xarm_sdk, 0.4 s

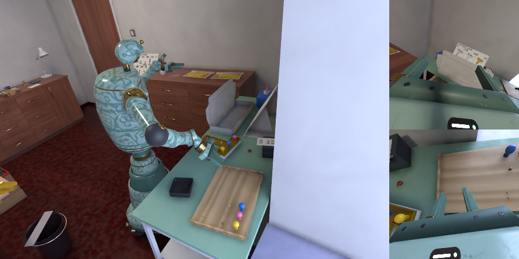R 399 -465 99, 57 -39 -72, -56 -83 0, 40. L 462 409 397, 89 -44 -7, -44 -90 7, 110. Base. Camera 81 -1339 882, 20 83 -52, 95 -30 -13
right.set_servo_cartesian([398.8, -464.9, 98.9, 179.9, -44.1, -34.3])
right.set_gripper_position(306)
left.set_servo_cartesian([462.0, 409.1, 396.6, 133.3, -84.1, 20.6])
left.set_gripper_position(850)
base.move(0.0, 0.0, 0.0)

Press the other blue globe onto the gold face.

right.set_servo_cartesian([378.4, -568.2, 99.0, 179.6, -44.3, -43.8])
left.set_servo_cartesian([462.2, 409.2, 396.5, 133.5, -84.1, 20.5])
base.move(0.0, -0.1, 0.0)
